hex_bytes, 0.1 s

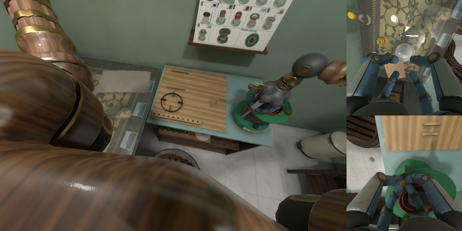R 461 568 318, 0 100 0, 85 0 53, 18, tips 0 -19 178, 18 0 178, 1 18 178, -19 2 178. L -694 345 169, -1 100 0, 69 0 72, 50, tips 0 35 179, 35 0 178, 0 -34 179, -35 0 179. Base. Camera 1556, 0 91 42, 100 0 0

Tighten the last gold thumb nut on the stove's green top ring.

800800800801801857FBF800800800800800800800800800800800800800800800800800800BE4800800800800800800800800800800800800800800800
